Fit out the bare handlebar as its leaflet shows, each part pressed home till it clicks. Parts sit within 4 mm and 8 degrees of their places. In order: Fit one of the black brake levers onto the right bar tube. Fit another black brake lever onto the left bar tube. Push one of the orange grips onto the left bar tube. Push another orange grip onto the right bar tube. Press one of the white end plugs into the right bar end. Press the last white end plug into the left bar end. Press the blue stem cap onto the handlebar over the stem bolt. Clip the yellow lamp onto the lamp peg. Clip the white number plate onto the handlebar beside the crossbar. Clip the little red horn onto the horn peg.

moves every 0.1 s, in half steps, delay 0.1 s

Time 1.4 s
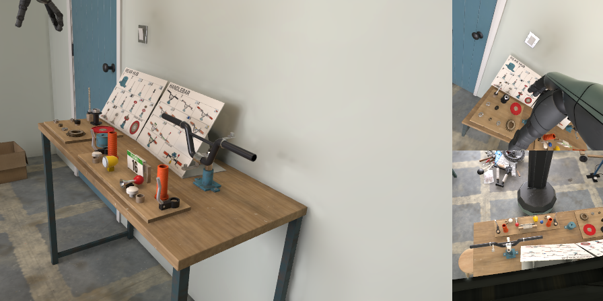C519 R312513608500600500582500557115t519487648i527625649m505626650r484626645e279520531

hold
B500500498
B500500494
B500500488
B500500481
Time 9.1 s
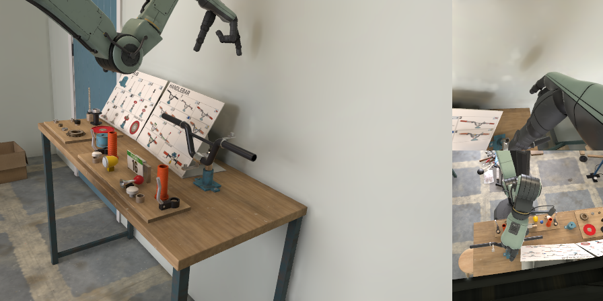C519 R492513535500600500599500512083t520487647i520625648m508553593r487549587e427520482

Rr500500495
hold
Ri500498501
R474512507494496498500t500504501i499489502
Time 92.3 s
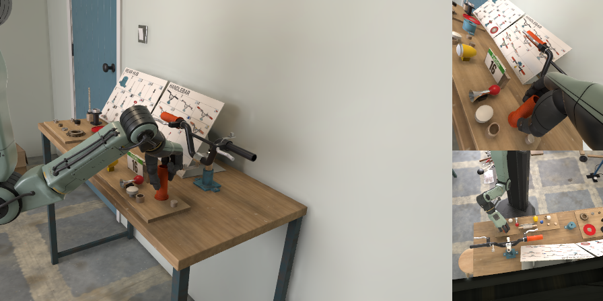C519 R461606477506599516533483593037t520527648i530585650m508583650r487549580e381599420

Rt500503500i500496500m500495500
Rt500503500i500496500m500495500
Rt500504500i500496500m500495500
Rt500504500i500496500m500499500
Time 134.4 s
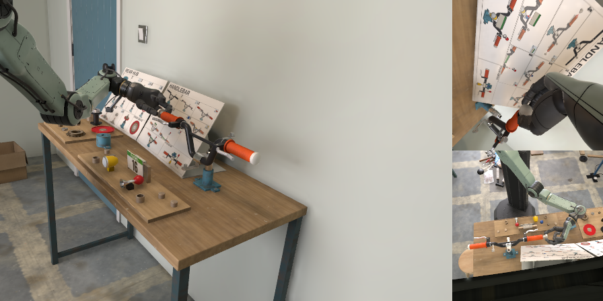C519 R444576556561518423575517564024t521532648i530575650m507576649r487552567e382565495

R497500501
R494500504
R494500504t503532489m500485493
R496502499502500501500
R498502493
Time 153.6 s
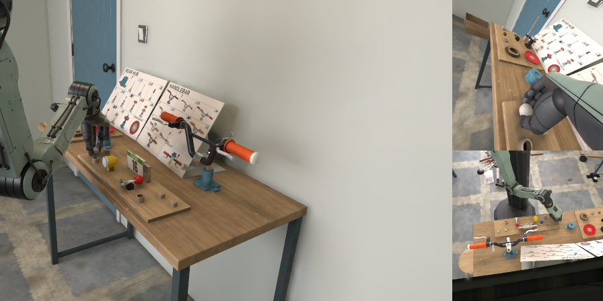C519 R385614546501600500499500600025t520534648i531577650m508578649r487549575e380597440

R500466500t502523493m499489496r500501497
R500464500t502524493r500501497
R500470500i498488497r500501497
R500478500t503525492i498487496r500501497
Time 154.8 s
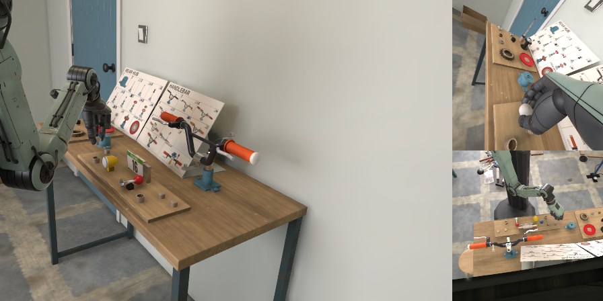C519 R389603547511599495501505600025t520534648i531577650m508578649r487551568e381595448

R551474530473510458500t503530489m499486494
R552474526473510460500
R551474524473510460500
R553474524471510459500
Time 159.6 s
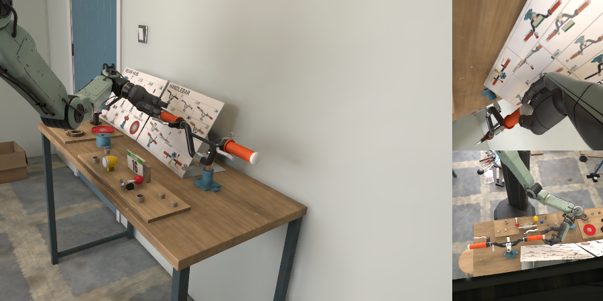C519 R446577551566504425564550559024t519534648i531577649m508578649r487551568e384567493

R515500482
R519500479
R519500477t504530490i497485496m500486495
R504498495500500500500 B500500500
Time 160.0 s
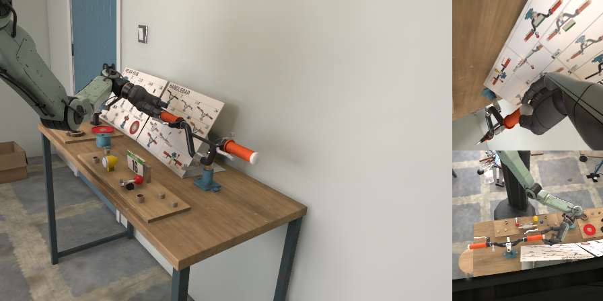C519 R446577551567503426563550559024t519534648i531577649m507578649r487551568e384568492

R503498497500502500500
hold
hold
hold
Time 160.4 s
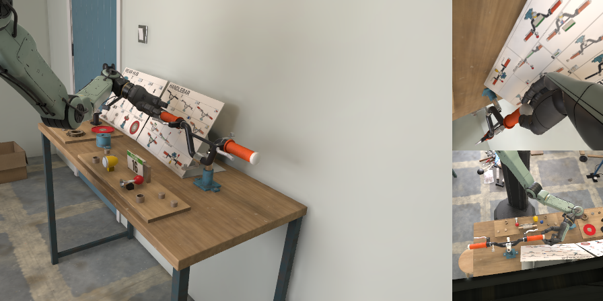C519 R446577551566503425564550559024t520535648i531578650m508578649r487551568e384567493

hold
hold
R500500500
R496500505500502500500
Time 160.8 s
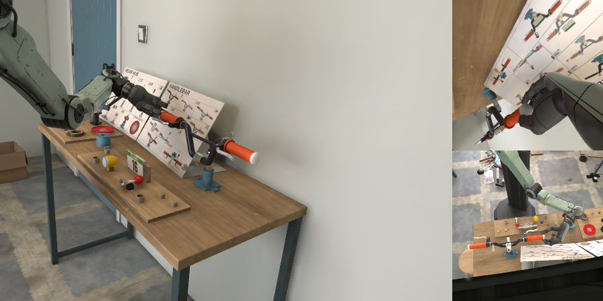C519 R446577551566503425564550559024t520535648i531578650m508578649r487551568e384567493

hold
hold
hold
Rt501516496i499492498m500492498
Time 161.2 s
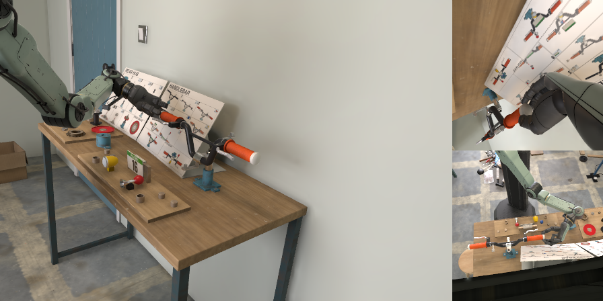C519 R446577551565503424564550558024t520534648i531577650m508578649r487551568e384566494

Rt500499500i500499500m500499500
R499500502i500501500m500501500
R501498498
R501498498t500501500i500501500m500501500
Rt500500499i500501500
Rt500496500i499505500m500505500r500500501
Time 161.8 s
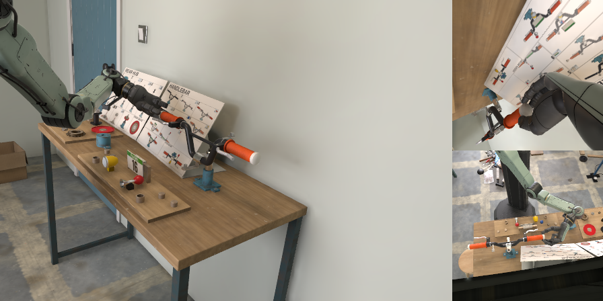C519 R446577552566503425564550558029t519532649i531580650m508580650r487551568e384566494

Rt500491500i499510499m500509499r500498506
Rm500509499r500499506
Rt500495500i500504500m500504500r500499507
R491502507504500501500t500499500r500499506
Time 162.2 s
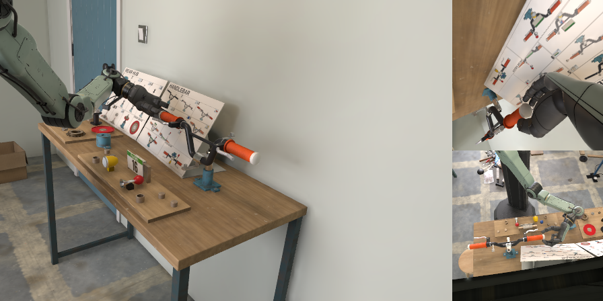C519 R446577552566503425564550558042t519526648i531587650m508587649r487550571e384566494

R467502526509500504500r500499505
R449504532516500508500m500499500r500499503
R449508515531498514500
R458512493542498518500
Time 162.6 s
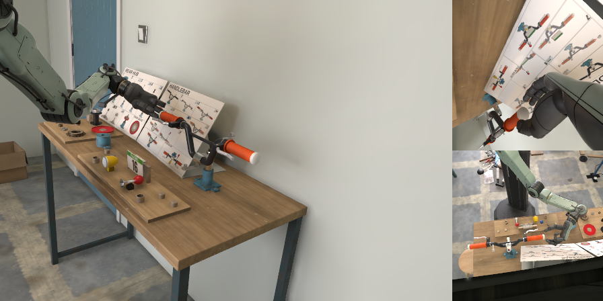C519 R440578556565511425563548561046t519523648i531589650m508589650r487549579e381563497

R464514478546500520500
R464514471546502520500
R464518471545502522500
R465518469543502523500
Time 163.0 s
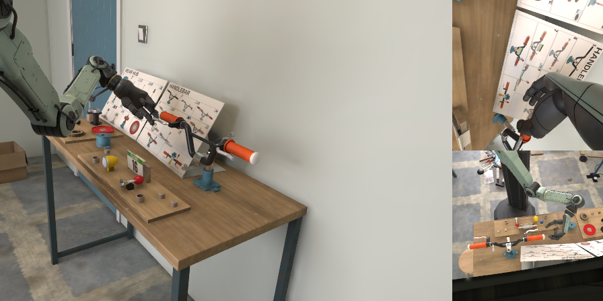C519 R431582553562544435556532576046t519524648i531589650m508589650r487548579e379573487

R467518464541504522500
R466520459540506524500
R466520459539508526500
R468520460539508528500
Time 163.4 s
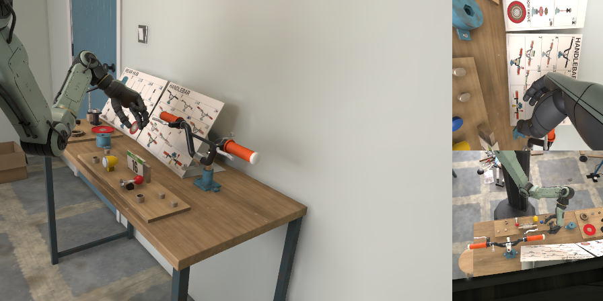C519 R422588546551573454553515583046t519524648i531589650m508589650r487548579e379584473

R469520458537510531500
R471522457535510532500
R472524455534510534500
R472524455531512536500
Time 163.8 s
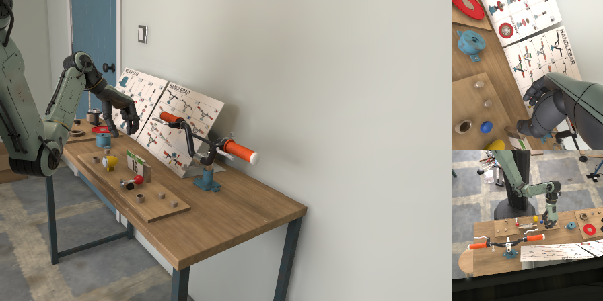C519 R414593538529593477556503583046t519524648i531589650m508589650r487548579e380591458

R473528458529512537500
R479532466524510533500
R488538481514506520500
R496538494
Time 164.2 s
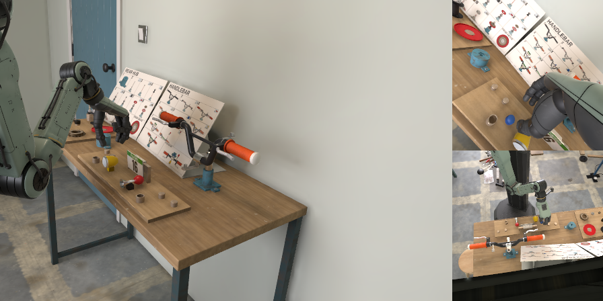C519 R407599530503600498562500578046t519524648i531589650m508589650r487548579e381597440

R500528500
R500514500
hold
hold
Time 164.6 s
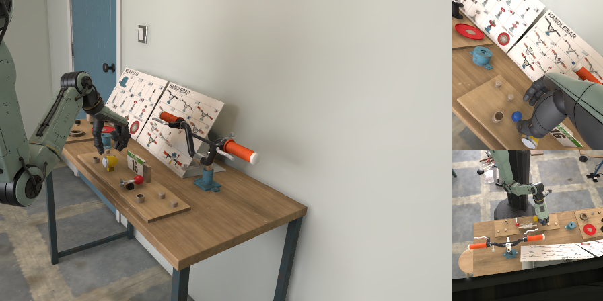C519 R406605530500600500563500578046t519524648i531589650m508589650r487548579e380598434

hold
hold
R502516501t500502500i500497500m500498500
R502534501t500503500i500498500m500499500
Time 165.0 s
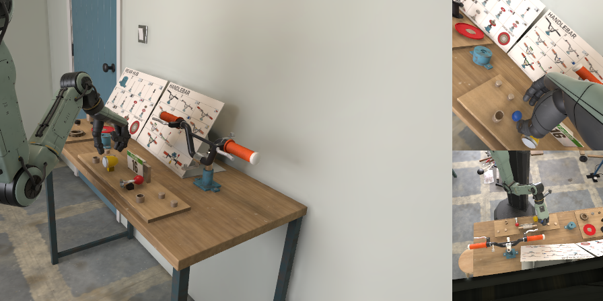C519 R406606530500600500563500578046t519524648i531589650m508589650r487548579e380598434

R502540501t501513498i499493499m500494499r500500498
R500538500t500501500i500498500m500498500r500500501
R501532498t500505499i500496499m500497499r499500500
R500520500t499495501i501502500m500501500r500500501
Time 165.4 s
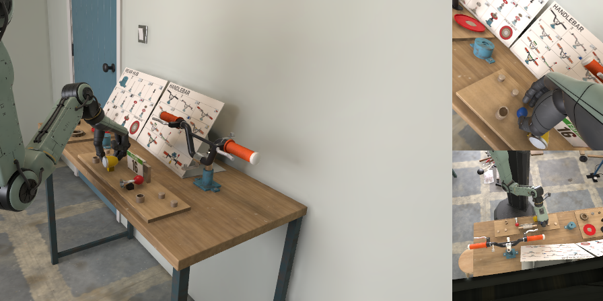C519 R406614530500600499563501578035t520530648i530584650m508584649r487548579e379598430

R500512500t500497501m500501501
R500506500
hold
hold
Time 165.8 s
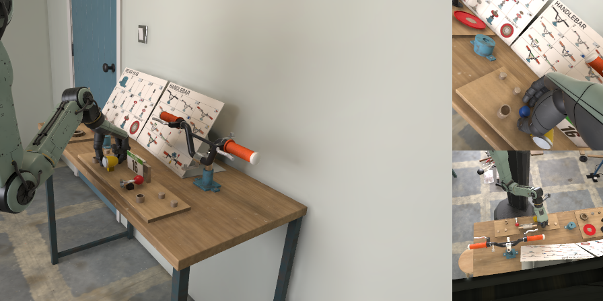C519 R406617530500600500563500578039t519527649i531585650m508585650r487548579e379599428

Rt500502500i500499500m500498500
Rt500506500i500496500m500495500
Rm500494500
Rt500505500i500496500m500494500
Rt500505500i500496501m500494500
Rt500505500i500496501m500494500
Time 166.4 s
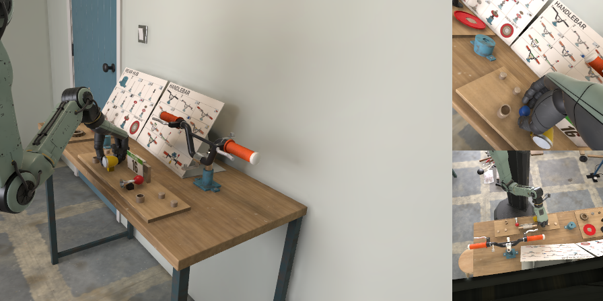C519 R406617530500600500563500578029t520532649i531581650m508579650r487548579e379599428

Rt500505500i500495500m500494500
Rt500501500i500493500m500497500
Ri500493499m500500499
Ri500496499
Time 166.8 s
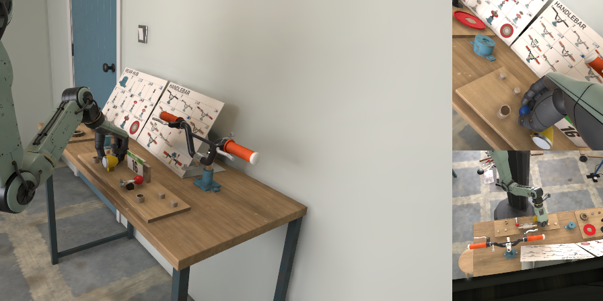C519 R406616530500600500563500578021t520535649i531575650m508574651r487548579e379599428

Rt501515496i499495498m500493497r500500499
Rt502525493i498491497m499488496r500500496
R500498500t502523493
R500486500t502525492i498489496m499488495r500500496
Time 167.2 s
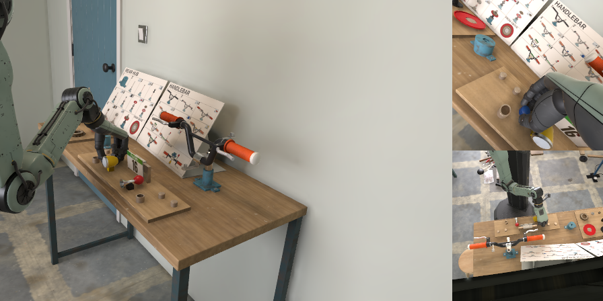C519 R406617530500600500563500578017t520537649i531573650m508573650r487548578e379599428

R500472500t502524492r500500497
R500466500t502523492r500500497
R500466500r500501497
R502472501
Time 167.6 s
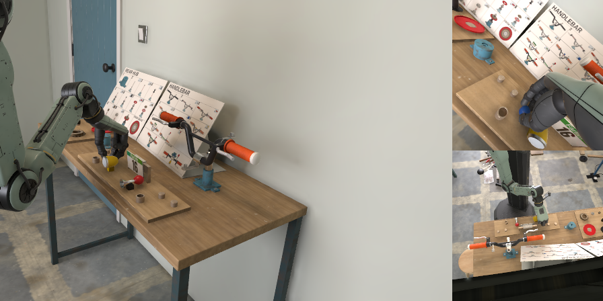C519 R406612529500600500563500578016t520538649i531573650m507573650r487548573e379598430

R500482500r500501497
R500488500
Rr500501497
R500498500
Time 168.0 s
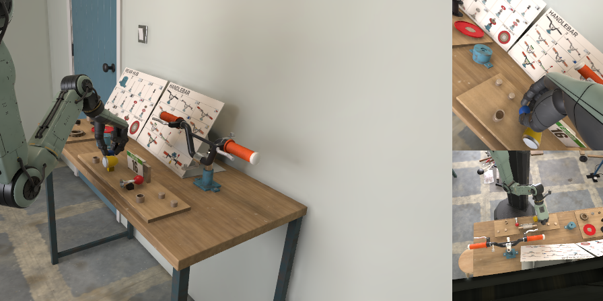C519 R406607530500600500563500578016t520538649i531573650m507573650r487550570e380598433

hold
Rt501523492r500501499
hold
R500498500
R500494500
R500484500e499484497
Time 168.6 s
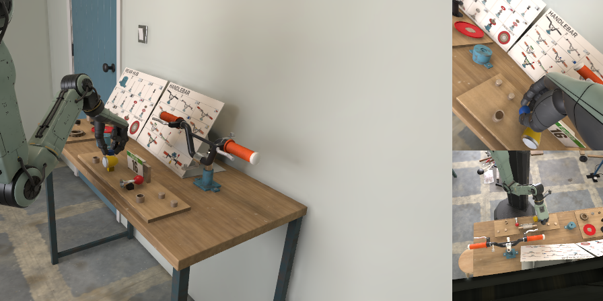C519 R406607530500600500563500578016t520538649i531573650m507573650r487551567e380598433

R500474500e500470496
R500466500e499462497
R500456500e499460502
R500446500e500458506
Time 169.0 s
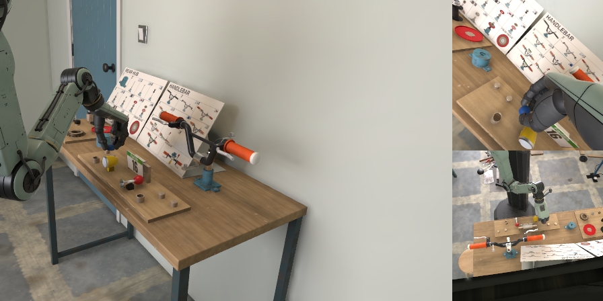C519 R406601530500600500563500578016t520538649i531573650m507573650r487551567e380592433

R500450500e500458504
R500458500e500458500
R500458500e500458500
R501460498e499460497
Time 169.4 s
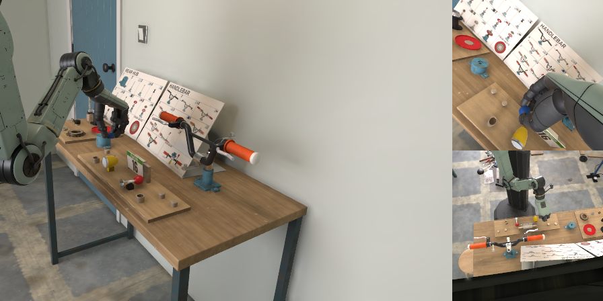C519 R406590530500600500563500578016t520538649i531573650m507573650r487551567e380583435

R500460500e499460497
R500458500e500460500
R500458500e500460500
R500462500e499460497
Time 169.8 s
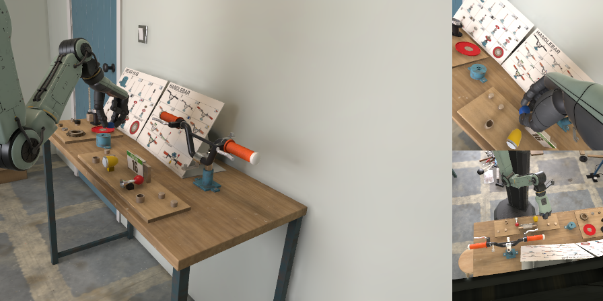C519 R406581530500600500563500578016t520538649i531573650m507573650r487551567e380574435

R500458500e500460500
R500460500e499460497
R500460500e499458497
R500458500e501458498
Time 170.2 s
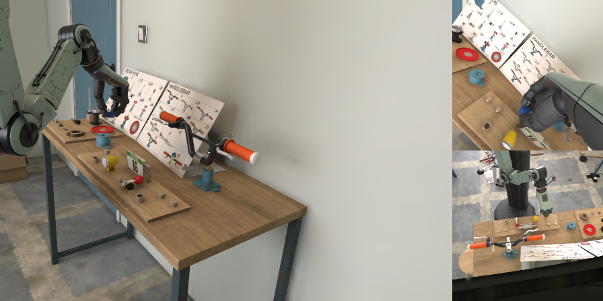C519 R406572530500600500563500578016t520538649i531573650m507573650r487551567e380565435

R500458500e501458498
R500456500e500458500
R500458500e499458497
R500466500m500487494e498458493
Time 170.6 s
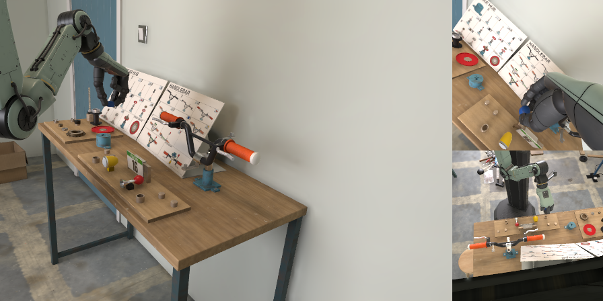C519 R406562530500600500563500578016t520538649i531573650m507573650r487551567e380555434

R500478500e497466490
R501488498
hold
hold
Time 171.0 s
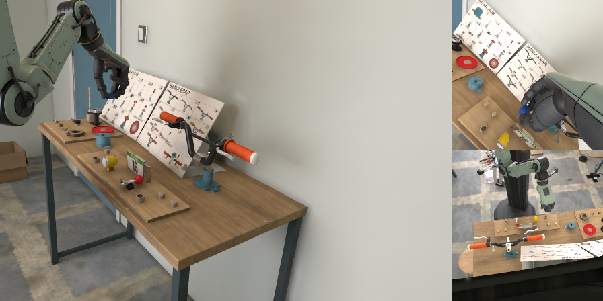C519 R406557530500600500563501578016t520538649i531573650m508573650r487551567e380548433

hold
hold
R537502493501486498500
R574506485501472498500
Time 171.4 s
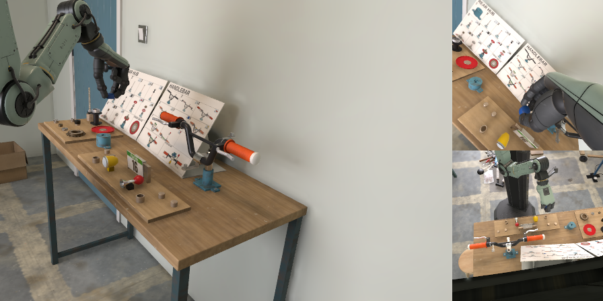C519 R406557530500600500563500578016t520538649i531573650m508573650r487551567e380548433

R589506480500466500500t501524492i497488496m499486494
R589506480500466500500t502527490i497487495m499485492
R588506482501466498500t502531488i497485495m499483492
R590508483501466498500i497484494
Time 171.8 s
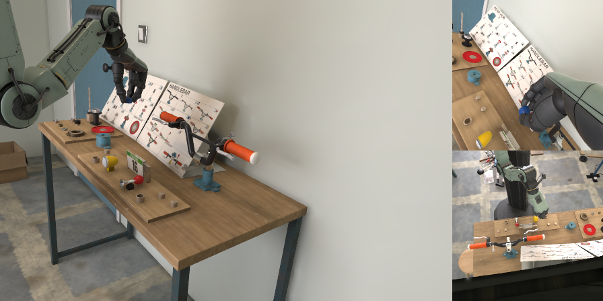C519 R424558526500600500542500591016t520538649i531573650m507573650r487551567e384548432

R593510480501464498500t502532488m500483492
R598510479501462498500
R604512480501462498500
R607514479501460498500
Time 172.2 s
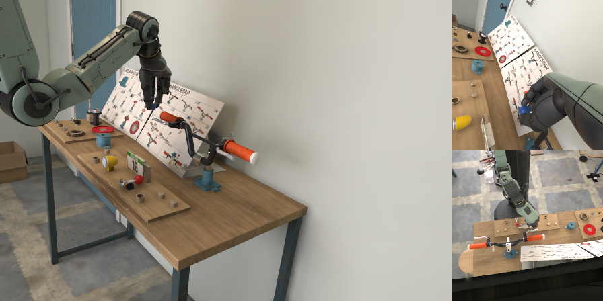C519 R442560522501600500519500598016t520538649i530573650m508573650r487551567e394546436

R602516479501460498500
R598516479500460500500
R593518480500462500500
R586520483500466500500
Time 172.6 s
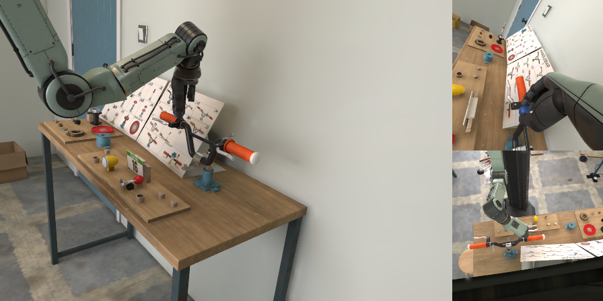C519 R468564517501600501484499599016t520538649i530573650m508573650r487551567e412540442

R576522486498468499500
R569524488498472499500
R559532490500476500500
R550542491500478500500
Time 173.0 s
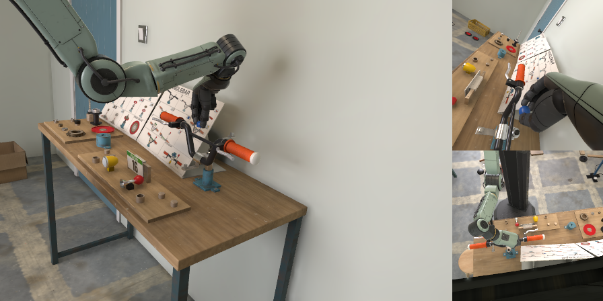C519 R485569514499600501460499592016t520538649i530573650m508573650r487551567e429531447

R537550493498484499500
R519552496
R503544499
R498524499501500498500
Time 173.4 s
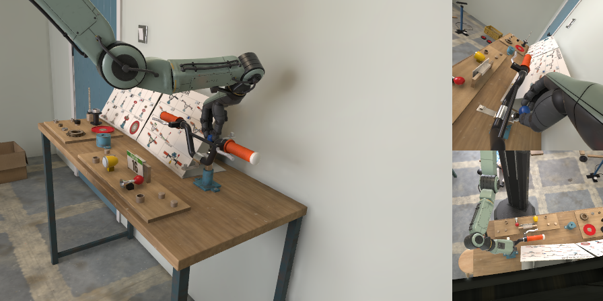C519 R493579512498600500449499586016t520538649i530573650m508573650r487551567e438524449

R498510499
hold
hold
hold
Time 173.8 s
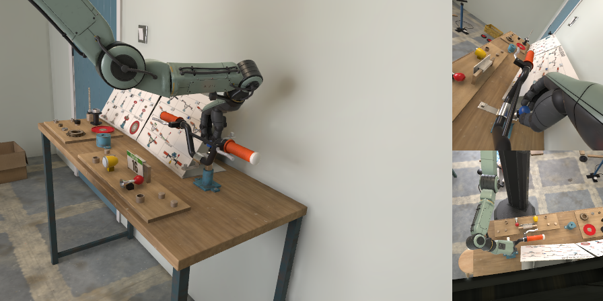C519 R493584512499600501449499586016t520538649i530573650m508573650r487551567e438524449

R500502500
R498506499502500501500i498485494
R498508499
R500510500
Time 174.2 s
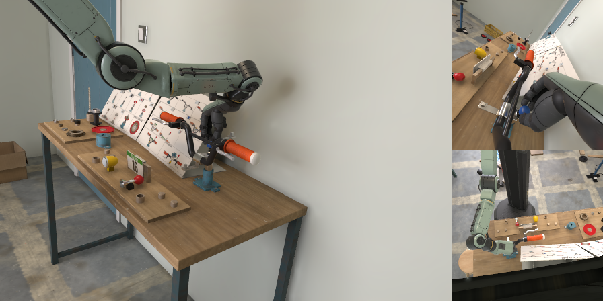C519 R493584512499600501449498586016t520538649i531572650m509573650r487551567e437524449

R500510500
R500510500
R500510500
R500510500
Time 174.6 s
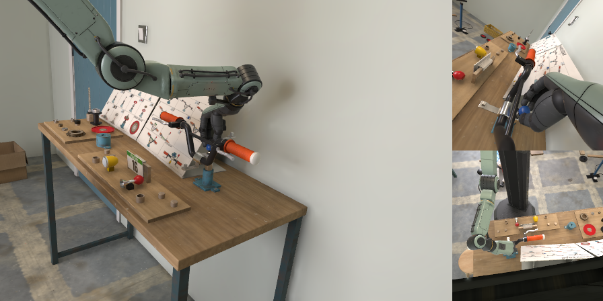C519 R493587512499600502449498586016t520537649i531572649m509573650r487551567e438524449

R500514500
R500512500
R498514499
R498518499500500500500i497486496m498482491
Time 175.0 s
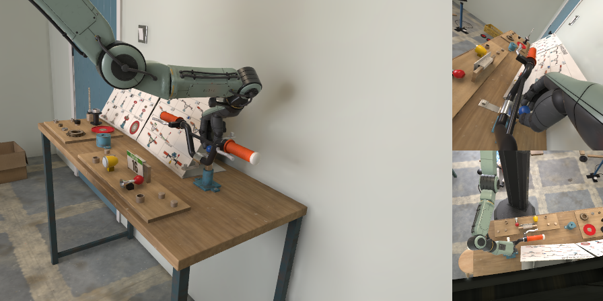C519 R493588512499600502449498586016t519537649i531572649m509573650r487551567e438524449

R498522499
R498526499
R500530500t504533487i497485494m500484493
R503504503
